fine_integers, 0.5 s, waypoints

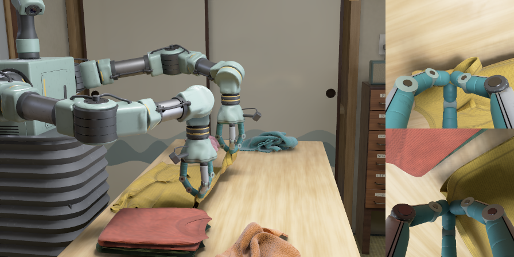R 562 -141 880, 0 0 -100, -50 87 0, 0, tips 0 -9 143, 7 4 143, -7 3 143. L 609 170 920, 0 0 -100, 22 -98 0, 2, tips 0 9 144, 8 -4 143, -8 -4 143. Base. Camera 784 -1279 1290, -20 96 -20, 98 20 -3
56224,-14068,88043,-8124,30332,26,36,0,-885,14345,710,391,14265,-716,251,14254,60942,17028,91952,-31212,-3418,-48,184,0,921,14367,763,-388,14343,-799,-414,14286,0,0,0

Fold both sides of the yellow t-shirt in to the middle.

54190,-14011,89554,-8131,30330,36,974,0,661,13425,-1376,-815,12659,1327,-742,12686,57200,17074,94763,-30861,-5585,84,980,0,-674,13336,-1430,789,12713,1296,762,12746,17,-18,-4
